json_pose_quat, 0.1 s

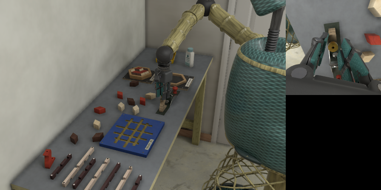R 529 64 104, 1 1 -100, 97 -24 1, 32. Base. Camera -208 1326 957, 49 -71 -51, -83 -56 -1
{"arm": {"position": [0.529, 0.064, 0.104], "rotation": [0.000, -0.788, -0.615, -0.005], "gripper": 0.032}, "base": [0.000, 0.000, 0.000]}

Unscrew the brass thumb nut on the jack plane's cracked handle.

{"arm": {"position": [0.528, 0.064, 0.106], "rotation": [0.000, -0.880, -0.474, -0.005], "gripper": 0.039}}
